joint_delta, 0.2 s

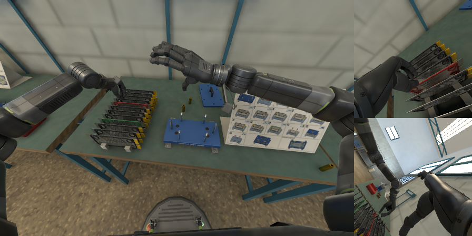R joints 93 51 -87 112 13 19 53, 449 8 340, 42 80 -44, -27 57 78, 96, tips 15 -36 106, 21 129 107, 4 130 108, -13 131 104, -30 124 85. L joints 79 50 -71 89 61 -60 31, 616 269 145, 11 -2 -99, -98 16 -11, 9, tips 15 -35 125, 24 -59 125, 6 -59 126, -10 -40 66, -21 -39 59. Torso joints 300. Base. Head -3 46. Camera 90 -3 539, 67 -3 -74, -5 -100 0

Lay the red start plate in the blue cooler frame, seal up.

R535471445504540475587500t500500500i500500501m500500500r500500500l500501498 L500500500500500499500501t500500500i500500500m500500500r500500500l500500500 B500500500
